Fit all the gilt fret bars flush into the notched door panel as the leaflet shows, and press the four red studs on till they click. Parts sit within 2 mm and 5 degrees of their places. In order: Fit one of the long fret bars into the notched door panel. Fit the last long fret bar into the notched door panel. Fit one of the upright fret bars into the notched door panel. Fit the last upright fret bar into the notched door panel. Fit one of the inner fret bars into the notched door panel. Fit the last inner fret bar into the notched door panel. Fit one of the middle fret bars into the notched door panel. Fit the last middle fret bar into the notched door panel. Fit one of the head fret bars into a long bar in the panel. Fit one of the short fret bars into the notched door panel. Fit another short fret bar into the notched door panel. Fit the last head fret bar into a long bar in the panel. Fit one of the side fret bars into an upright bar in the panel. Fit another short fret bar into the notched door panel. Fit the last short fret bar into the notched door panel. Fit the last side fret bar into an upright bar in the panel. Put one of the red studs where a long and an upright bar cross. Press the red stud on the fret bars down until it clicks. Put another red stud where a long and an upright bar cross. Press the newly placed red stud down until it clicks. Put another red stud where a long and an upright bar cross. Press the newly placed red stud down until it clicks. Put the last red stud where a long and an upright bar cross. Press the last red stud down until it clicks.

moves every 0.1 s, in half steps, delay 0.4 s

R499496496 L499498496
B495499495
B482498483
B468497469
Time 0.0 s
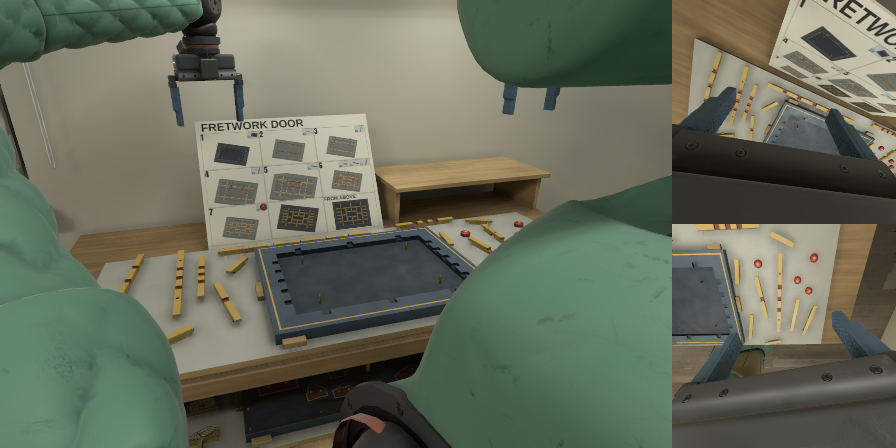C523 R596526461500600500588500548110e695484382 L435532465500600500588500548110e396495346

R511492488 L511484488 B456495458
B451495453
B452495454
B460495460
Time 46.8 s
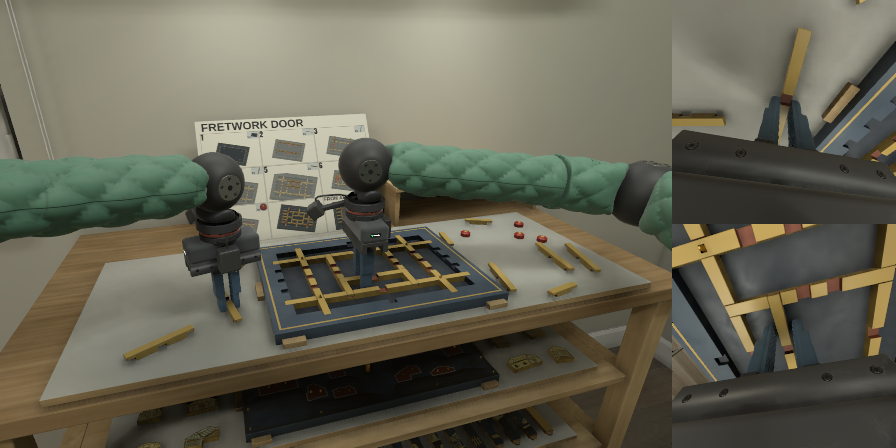C523 R511596413500600500472500596021e636555419 L454597396499600500587501550011e377524296

R560490509500466500500 L542482521500534500500
R566498511500464500500e557502490 L543494523500536500500
R566498509500462500500 L543496523500538500500
R569496508500462500500 L544498521500540500500e526498554
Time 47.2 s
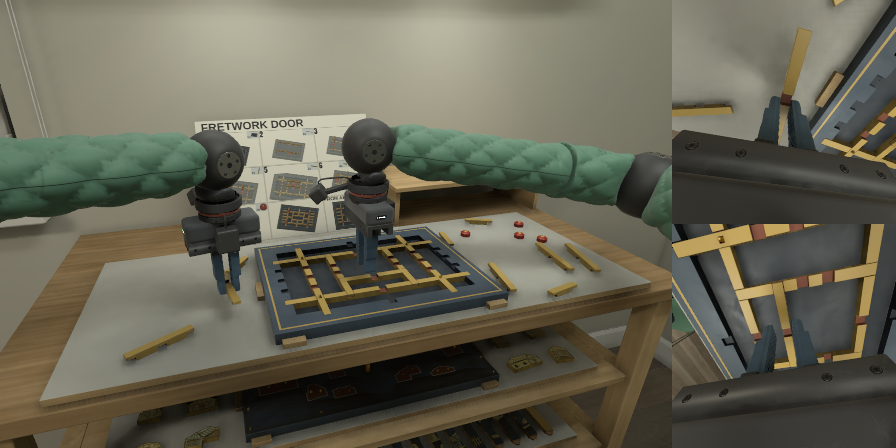C523 R514587413500600500465500594021e638551419 L455588396500600500590500543011e378521297

R569496508500462500500 L546498522500538500500
R569498508500462500500 L545496524500538500500
R569498508500462500500 L545498524500538500500
R566498509500462500500 L543496523502538499500
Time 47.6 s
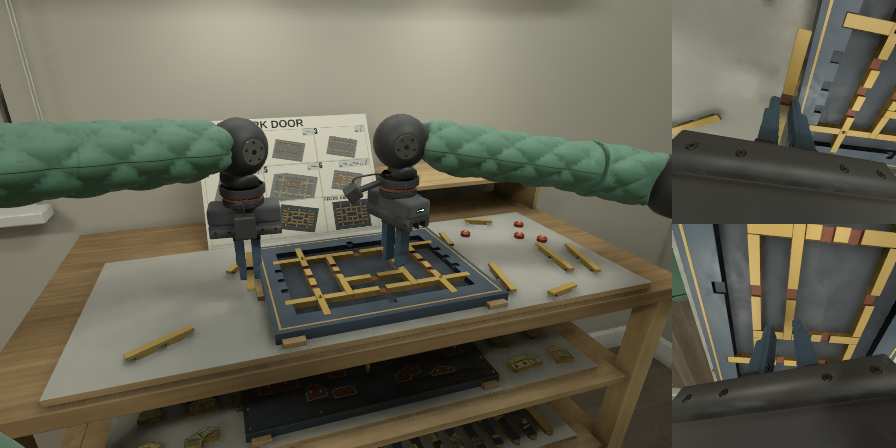C523 R527587416500600500441500581021e652551417 L464586402500600500598500517011e382520306

R568498510500462500500 L543498523502538499500e531504551
R569498508500462500500 L543498523500538500500e530500548
R568496510500462500500 L545496524500538500500
R566496509500464500500 L544496521500538500500
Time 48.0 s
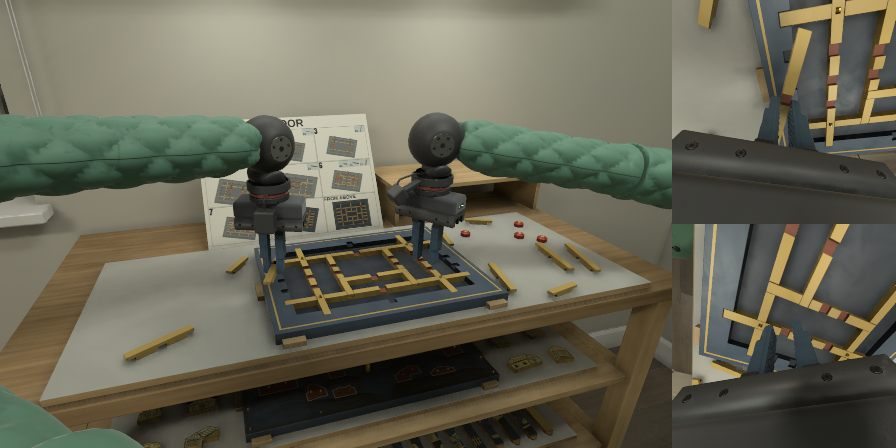C523 R542587418500600500420500560021e666552412 L473586407500600500599500488011e387519315

R566496509501462498500 L544496521500538500500
R564498509501462498500e550502471 L541498523500538500500
R560498507500462500500e548502470 L543498523502538501500
R551508505500466500500e541508475 L543496523502538501500e533506543
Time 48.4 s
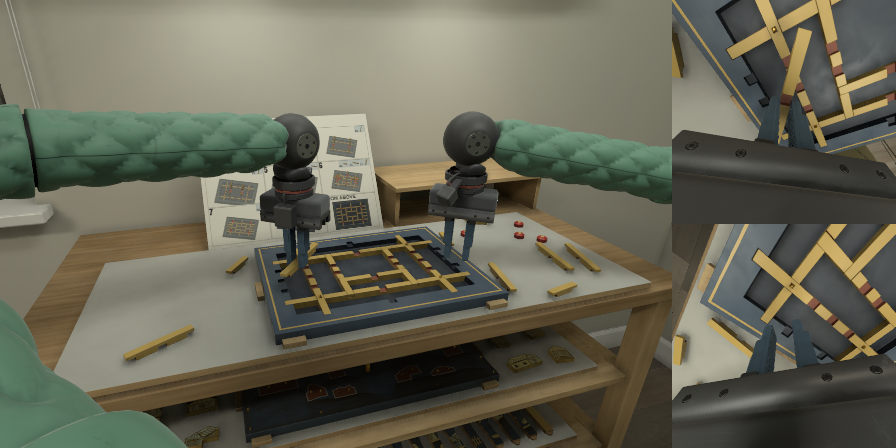C523 R558587421500600500405500531021e683554404 L484586413500600500590500456011e395519326

R537526503500474500500 L542498521500538500500e535504544
R522528502500482500500 L541496523501538498500e535506544
L539500522501536498500
L538498520500536500500
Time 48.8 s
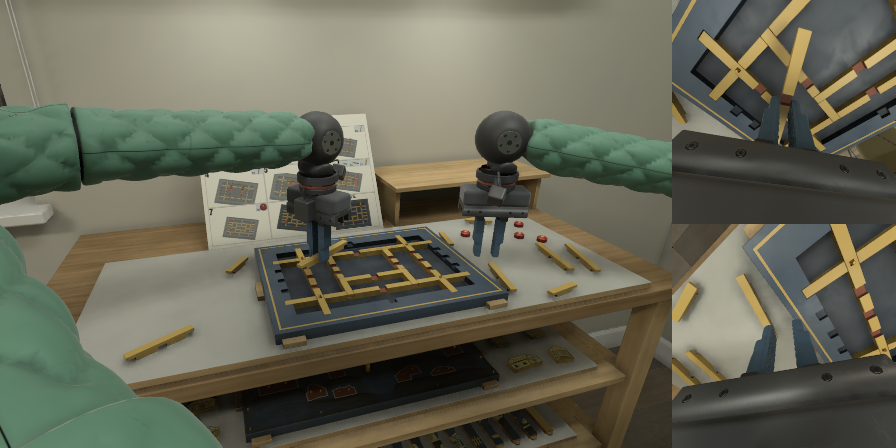C523 R572587423500600500400500503021e695554397 L494586418500600500574500432011e401520335

R499496498 L536498519502538501500
L533508516502536501500
L524528511500528500500e524524530
L513532506501516498500e517522522
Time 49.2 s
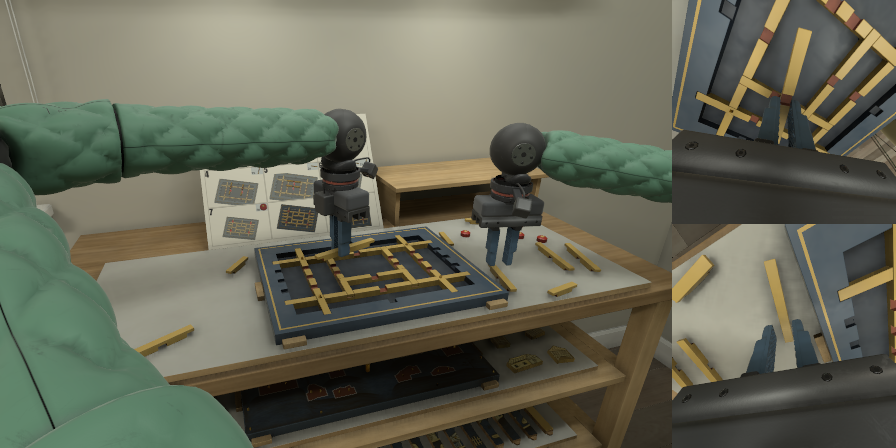C523 R576592423500600500400500492021e697555395 L503586424500600500551500414011e408520343

L504516501e509518513
hold
L499496498500500500500
hold
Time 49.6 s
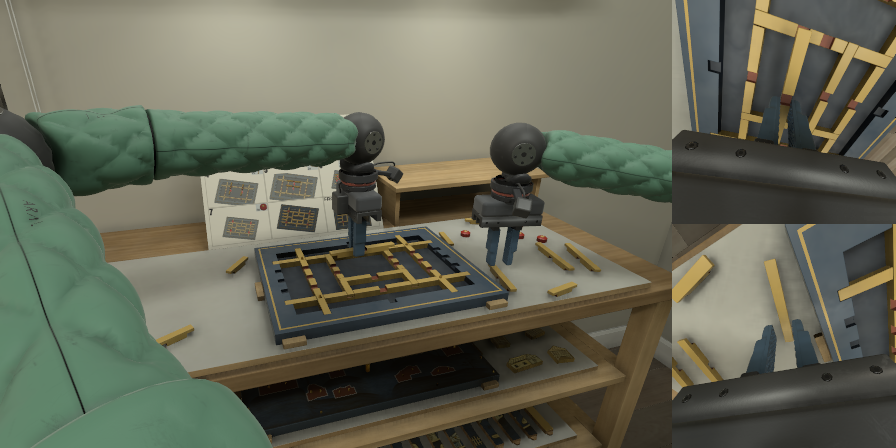C523 R577592423500600500400500493021e698555395 L509589427499600500531500405011e412522347

hold
hold
R495496496 L497496495
hold
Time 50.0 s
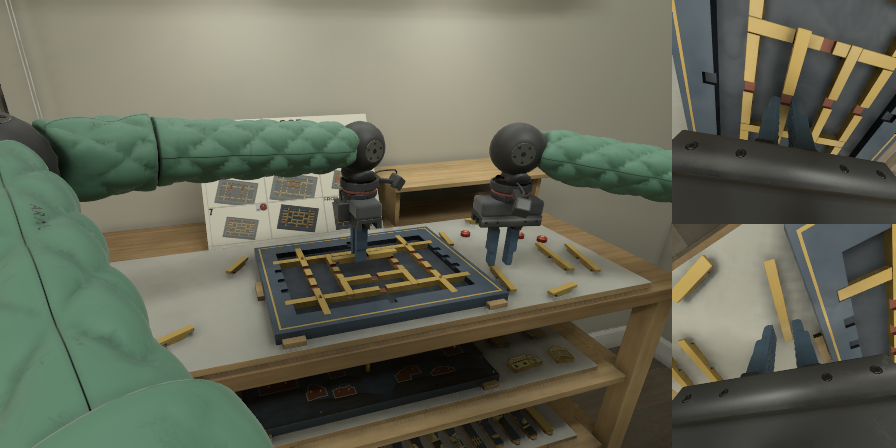C523 R576592423500600500400500493021e698555395 L510591428500600500528500404011e412523348

L497496497
hold
hold
R499510498 L499500498
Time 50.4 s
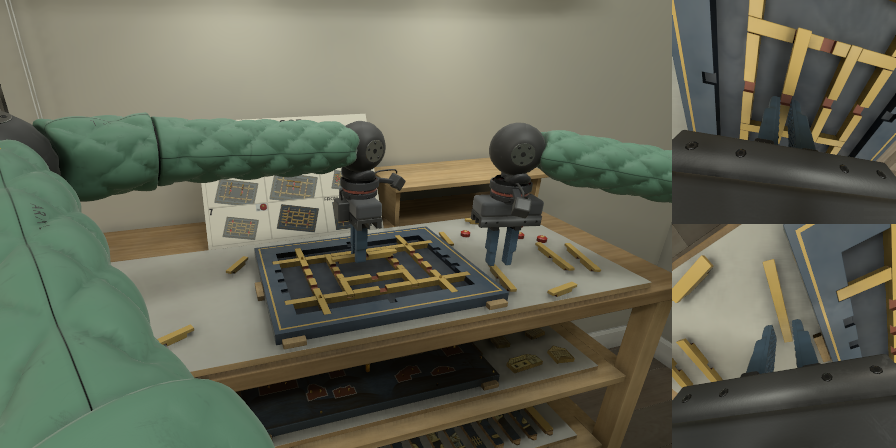C523 R576592423500600500400500493021e697555395 L510591427500600500528500404011e412523348

R499520498 L499504498
R499524498 L499508498
R501520498 L499508498
R501510498 L499508498
R499500498 L499510498
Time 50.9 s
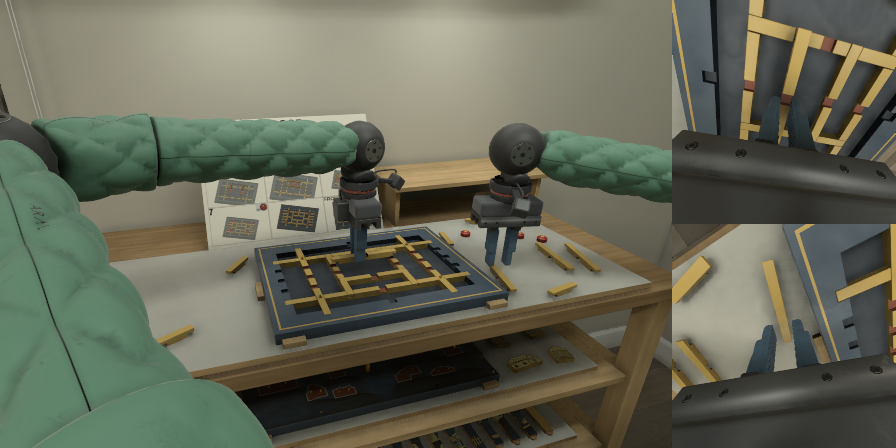C523 R576593423500600500400500493021e697556395 L510592427500600500528500404011e412524348

L499510498
L499508498
L499506498500500500500
hold
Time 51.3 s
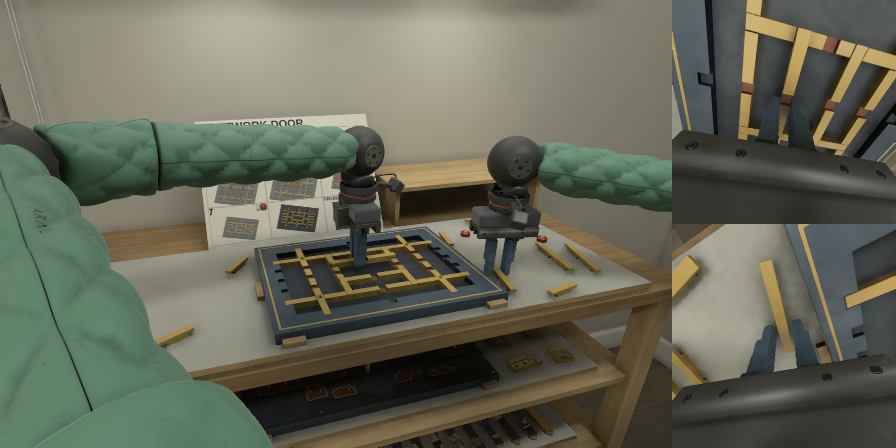C523 R576597423500600500400500493021e698558395 L509594427500600500528500404011e412525348

hold
R499498498500500500479 L499502498500500500510
hold
hold
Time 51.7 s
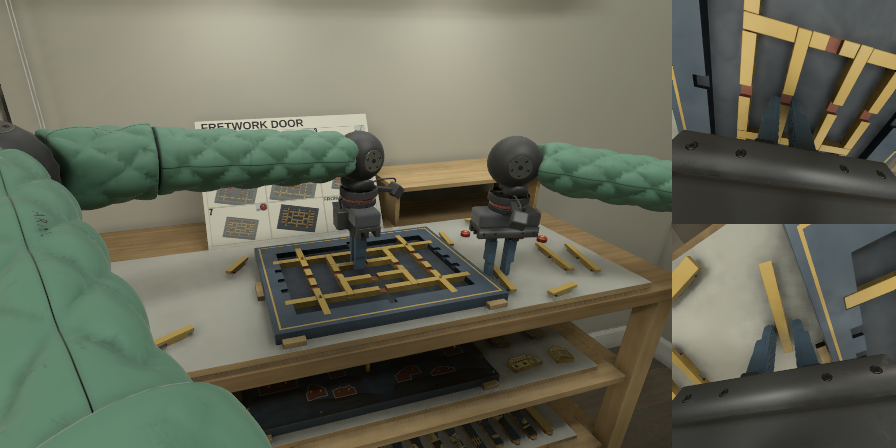C523 R576597423500600500400500493021e698558395 L509595427500600500528500404011e412526348

hold
hold
hold
R499482498 L501484498
R499458498 L501456498
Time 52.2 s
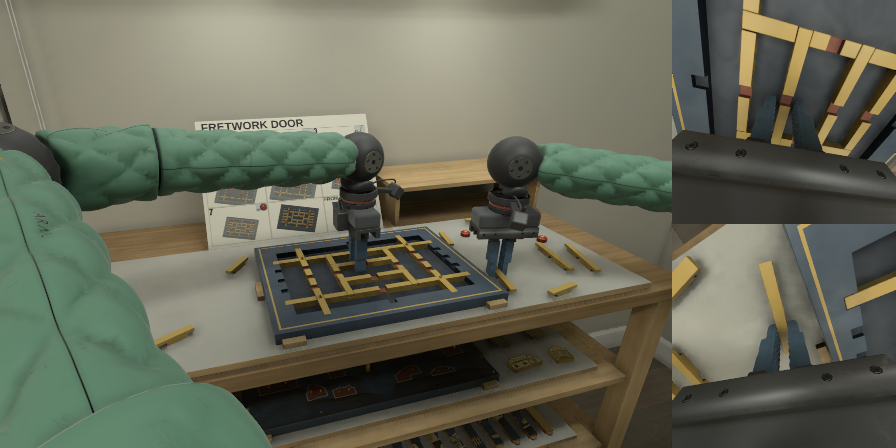C523 R576597423500600499400500493011e698558395 L509596427500600500528500404021e412526348

R485444502 L488444499500494500500e503478497
R460446509501496498500 L467460499500484500500e495484490
R428462518501492498500 L446478501500474500500e481496480
R405482526500492500500 L429492502500468500500e471506473
R395496530500492500500 L422496502500468500500e469506470
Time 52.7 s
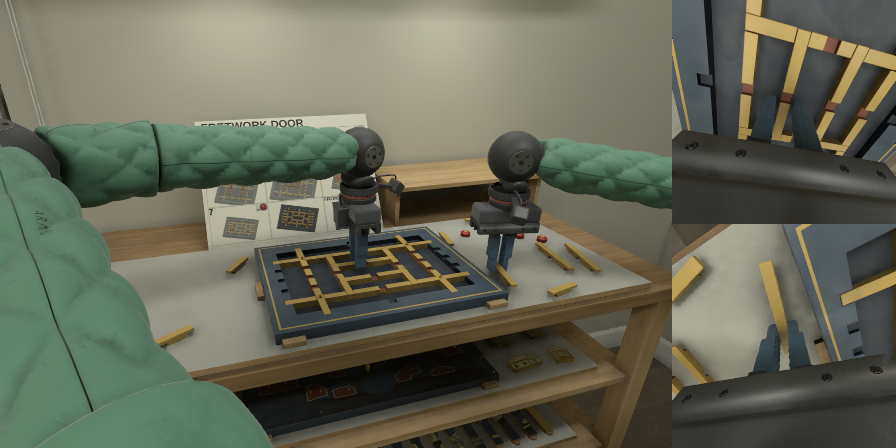C523 R576594423500600500400500493011e697557395 L510592428500600500528500404021e412524348

R395498530502492501500 L423496500500468500500
R393496529502490501500e393500546 L421496500500466500500
R395496530502490501500e390496541 L421496500500466500500
R393496531502492501500e389498536 L420496502502466501500
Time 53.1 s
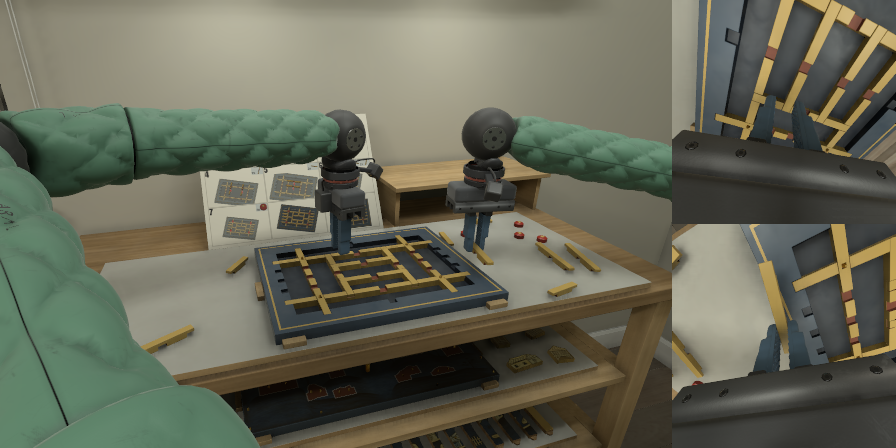C523 R562586427500600499401500488011e683554404 L499587428500600500545500411021e407521342

R391500530502492501500e387504531 L418498501500466500500e477514472
R398494528501492502500e395502523 L422494502500468500500e480506477
R407496527501492502500e401502519 L425496501499466502500e480508477
R422510523502492501500e413510512 L425500501499466502500e483514480
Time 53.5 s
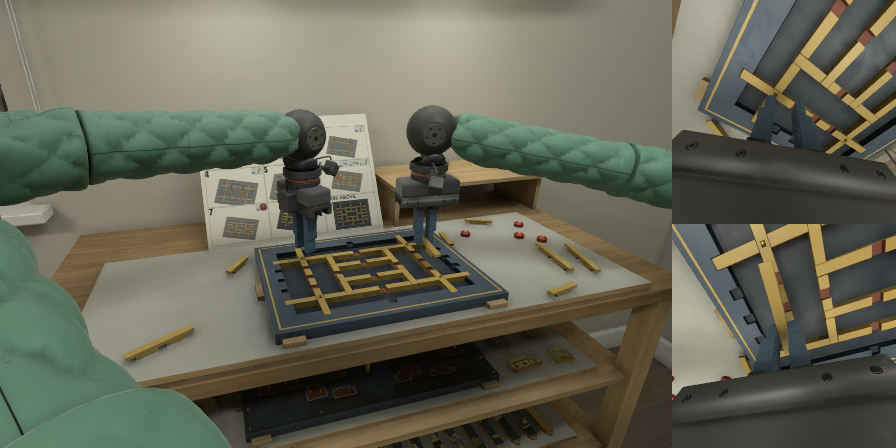C523 R536586436501600499402501481011e655552416 L479587429500600500568500427021e397523331

R441530518502494501500e433520507 L430496502500466500500e486512483
R467532511501496502500 L444508500500470500500e489514488
R491516503 L460526501501476502500e494518498
L477528500501486502500
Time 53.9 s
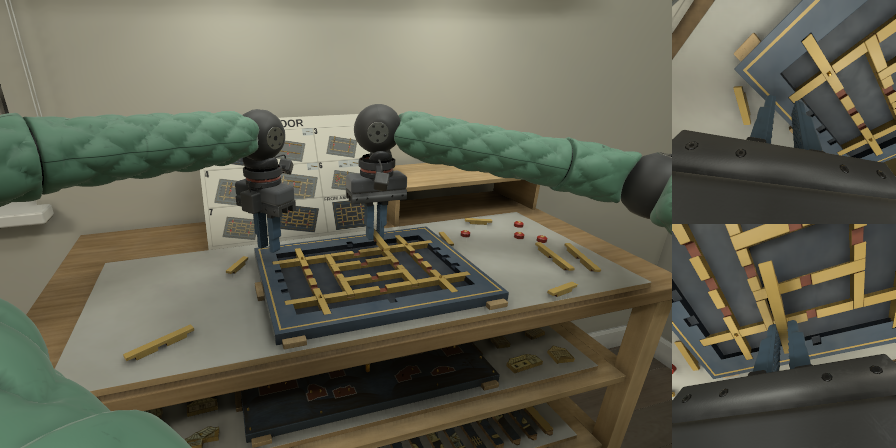C523 R516586441501600499403500475011e639551419 L464587429500600500583500444021e393522325

R502496499500500500500 L492514500500494500500
R502496499
L502496499
hold
